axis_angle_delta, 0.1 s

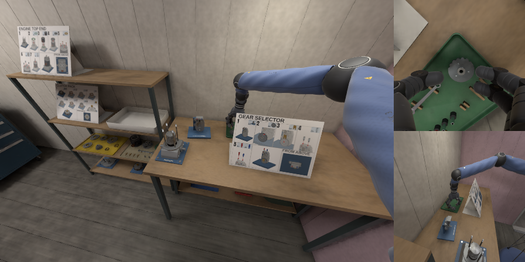R 955 -37 867, 0 0 -100, 72 70 0, 52, tips 0 -38 161, 15 36 163, -15 36 163. Base. Camera 143 20 1451, 76 21 -62, 27 -96 0

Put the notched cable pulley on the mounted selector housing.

position: 0.0 -0.1 -0.4; rotation: 0.57 -0.80 0.18 0.3; gripper: 5.2; thumb: 0.0 0.0 0.0; index: 0.0 0.0 0.0; middle: 0.0 0.1 0.0
base: 0.0 0.0 0.0
